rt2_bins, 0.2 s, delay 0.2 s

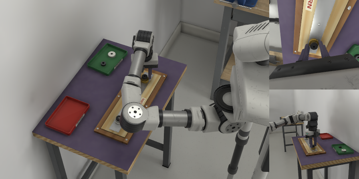R 568 -291 47, 1 -1 -100, 99 10 1, 33. Base. Camera 491 1043 1496, 6 -65 -75, -100 -6 -3

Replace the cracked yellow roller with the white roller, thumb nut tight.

0 128 128 128 129 127 41 178 128 128 128
